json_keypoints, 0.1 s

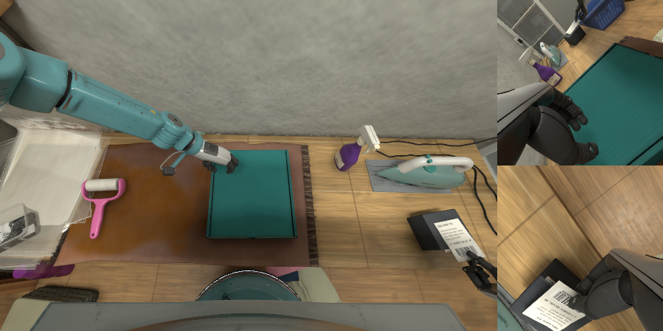R 286 -653 92, 95 16 -26, -26 -4 -96, 0, tips 14 43 123, 17 51 125, 6 44 68. L 537 89 150, 0 0 -100, 0 100 0, 30, tips 15 -25 124, 21 -69 125, 4 -70 125. Base. Head 0 65. Camera 284 0 726, 42 0 -91, 0 -100 0
{"right": {"points": [171.7, -671.9, 123.9, 288.5, -652.5, 101.8, 283.3, -653.3, 82.6], "thumb": [14.4, 43.1, 123.4], "index": [16.8, 51.4, 124.5], "middle": [6.2, 43.9, 68.0]}, "left": {"points": [537.2, 88.4, 269.8, 537.3, 113.6, 149.8, 537.4, 63.9, 149.7], "thumb": [15.0, -24.9, 124.1], "index": [20.8, -69.3, 125.0], "middle": [4.4, -69.9, 125.0]}, "base": [0.0, 0.0, 0.000], "head": [0.002, 1.136]}

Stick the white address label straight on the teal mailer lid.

{"right": {"points": [168.8, -672.9, 154.0, 285.6, -653.1, 132.0, 280.4, -654.0, 112.7], "thumb": [19.9, 73.2, 107.4], "index": [23.3, 21.9, 106.2], "middle": [6.2, 43.9, 65.4]}, "left": {"points": [537.2, 88.5, 269.8, 537.4, 113.5, 149.9, 537.4, 64.1, 149.8], "thumb": [14.8, -24.6, 124.2], "index": [20.7, -69.4, 125.0], "middle": [4.4, -70.6, 124.9]}, "head": [0.005, 1.136]}
